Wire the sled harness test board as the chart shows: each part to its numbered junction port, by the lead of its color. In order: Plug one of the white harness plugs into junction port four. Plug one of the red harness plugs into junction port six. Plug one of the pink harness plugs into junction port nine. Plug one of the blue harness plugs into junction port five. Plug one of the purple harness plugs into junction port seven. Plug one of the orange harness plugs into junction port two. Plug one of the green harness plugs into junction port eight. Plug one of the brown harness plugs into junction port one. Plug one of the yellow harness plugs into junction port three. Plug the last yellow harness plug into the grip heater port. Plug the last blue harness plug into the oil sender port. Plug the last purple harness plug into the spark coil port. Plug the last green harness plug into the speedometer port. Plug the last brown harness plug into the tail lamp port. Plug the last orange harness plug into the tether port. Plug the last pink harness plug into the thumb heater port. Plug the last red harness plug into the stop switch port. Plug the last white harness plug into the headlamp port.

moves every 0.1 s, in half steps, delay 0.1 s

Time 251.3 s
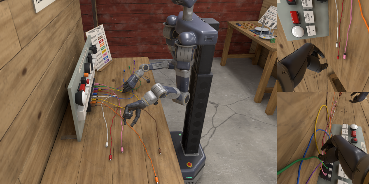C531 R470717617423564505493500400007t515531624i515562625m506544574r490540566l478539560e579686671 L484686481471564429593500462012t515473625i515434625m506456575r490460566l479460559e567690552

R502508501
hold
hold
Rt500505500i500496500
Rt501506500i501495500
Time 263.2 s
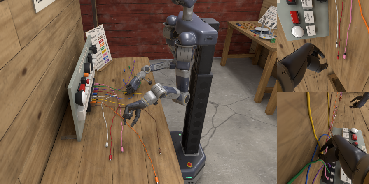C531 R475721615424564501498500400002t515533624i516558625m507544567r490541559l479540553e581685674 L484686481471564429593500462012t515473625i515434625m506456575r490460566l479460559e567690552

R502490501
R502472501
R500446500502498501500
R502422501
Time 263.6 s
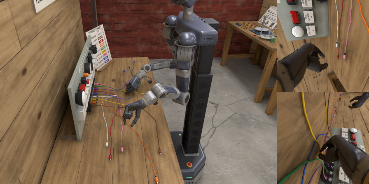C531 R475715615423564501499500400002t515533624i516558625m507544565r490541557l478541552e581686673 L484686481471564429593500462012t515473625i515434625m506456575r490460566l479460559e567690552

R502406501500498500500
R499396502
R487402505500498500500t501509498i501492498m500501499r499501499l500501499
R467416509500496500500t501510497i501490497m500501498
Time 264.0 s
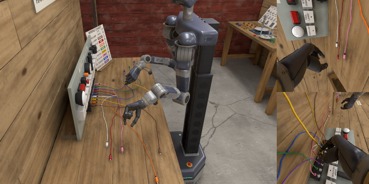C531 R473693616423564500501500400002t515534624i516558625m507544565r490542557l478541552e575688668 L485686481471564429593500462012t515473625i515434625m506456575r490460566l479460559e567690552

R444432514500496500500t501509497i501492497
R420450520t501506498i501493498r500501499
R408462523500498500500
R402466524500496500500
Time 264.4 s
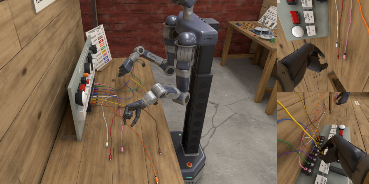C531 R457681619424564498503500400003t515534624i516558626m507545563r490543556l478542551e554690656 L484686481471564429593500462012t515473625i515434625m506456575r490460566l479460559e567690552

R403468522500496500500m500500501
R406472519
R413482509500498500500t501509498i501492497
R422496496499496502500t501510497i502490496m500500499
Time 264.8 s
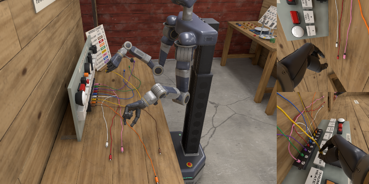C531 R435676623424565496506500400003t515534624i516558626m507545564r490543556l478542551e532684649 L484686481471564429593500462012t515473625i515434625m506456575r490460566l479460559e567690552

R439506486t501512497i502488496
R454510485t501513496i502487496
R472510488t501515495i502486495
R489506492t502515495i503485494
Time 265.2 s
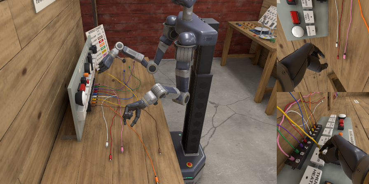C531 R424678620424565495507500400002t515534624i516558626m507545563r490543556l478542551e524680647 L484686481471564429593500462012t515473625i515434625m506456575r490460566l479460559e567690552

Rt501513496i502487495
Rt501508497i501492497
R502500501t501506498i500494498
Rm500500501
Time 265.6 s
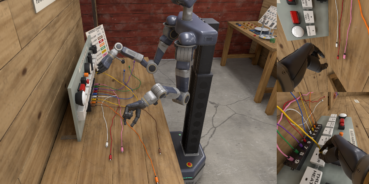C531 R424678619424564495507500400003t515534624i516558625m507545563r490543556l478542551e524680647 L485686481471564429593500462012t515473625i515434625m506456575r490460566l479460559e567690552

hold
Rr500500501
hold
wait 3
R499510502501498498500
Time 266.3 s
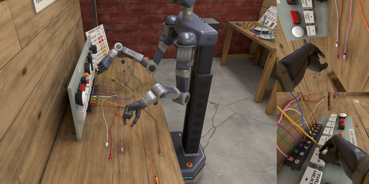C531 R423678619424564495507500400003t515534624i516558625m507545564r490543557l478542551e524680647 L484686481471564429593500462012t515473625i515434625m506456575r490460566l479460559e567690552

R496522502501498496500
R494524501501500496500
R494522501501500496500
R494516501
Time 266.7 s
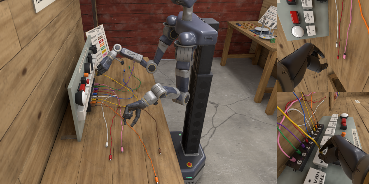C531 R422683619425566495508500400003t515534624i516558625m507545564r490543557l478542551e523680647 L484686481471564429593500462012t515473625i515434625m506456575r490460566l479460559e567690552

R494506501
R494500501
R497500500
R497500500
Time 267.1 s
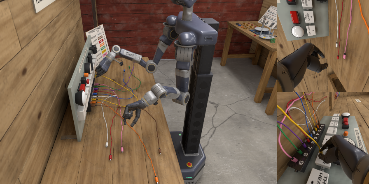C531 R421685619426567494508500400003t515534624i516558625m507545564r490543557l478542551e522679647 L484686481471564429593500462012t515473625i515434625m506456575r490460566l479460559e567690552

R496498502
R496496502
R494496501
R493496503
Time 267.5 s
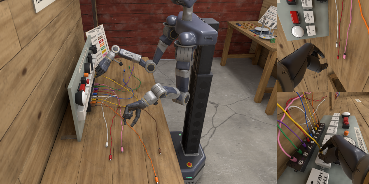C531 R420685619426567494508500400003t516534624i516558625m507545564r490543557l478542551e521678647 L485686481471564429593500462012t515473625i515434625m506456575r490460566l479460559e567690552

R492498504t500507498i501492498l501500501 L502498501
R492500504t500509498i502491497r500500499e491494491
R492498504t500511497i502489496m500500499l501500500
Rt499512496i502487495l500500499
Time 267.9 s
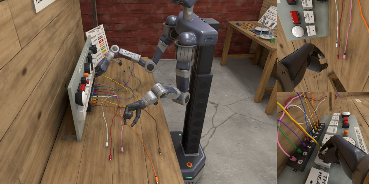C531 R419685619426567494508500400002t517534624i516558626m507545564r490543557l479542552e520678646 L485686481471564429593500462012t515473625i515434625m506456575r490460566l479460559e567690552

Rt499514496i502486495
Rt499515495i502485494
hold
hold
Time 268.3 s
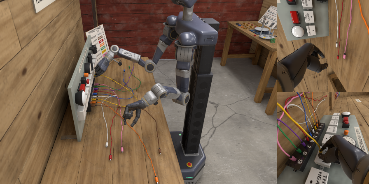C531 R418684619426567494508500400002t516534624i516558625m507545563r490543556l478542551e520678646 L485686481471564429593500462012t515473625i515434625m506456575r490460566l479460559e567690552

R496500499
R496502499
R493502500
hold
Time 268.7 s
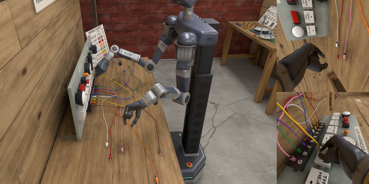C531 R418685619426567494508500400002t516534624i516558625m507545563r490543556l478542551e520677646 L485686481471564429593500462012t515473625i515434625m506456575r490460566l479460559e567690552

hold
hold
hold
R499498502
R500498503t499511496i502489496
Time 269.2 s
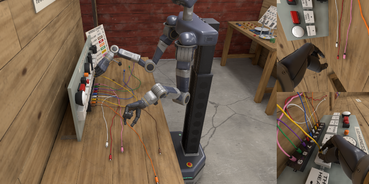C531 R418685619426567494508500400002t517534624i516558625m507545563r490543556l478542551e520678646 L485686481471564429593500462012t515473625i515434625m506456575r490460566l479460559e567690552

R502498501t500504499i501496499
R502498501t500499500i500501500
Rt500498500i499502500
Rt500497500i499502500
